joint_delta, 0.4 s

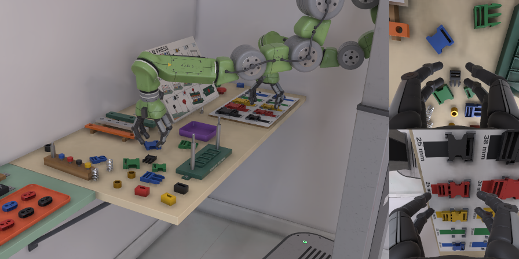R joints -23 -43 81 62 41 -126 56, 384 -85 54, 1 -5 -100, 98 19 0, 87, tips 18 -52 146, 18 52 146, -18 52 146, -18 -52 147. L joints 48 12 56 26 50 -122 13, 439 539 63, 5 -15 -99, -96 -29 0, 42, tips 18 29 147, 18 -29 146, -18 -29 146, -18 29 147. Torso joints 733. Base. Camera -516 1560 657, 57 -74 -37, -78 -62 4

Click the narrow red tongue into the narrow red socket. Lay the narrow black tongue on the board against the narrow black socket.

R501521452493468554469476t500514500i500488500m500487500r500512500 L503512434508461568453497t500497500i500502500m500502500r500497500 B500500500
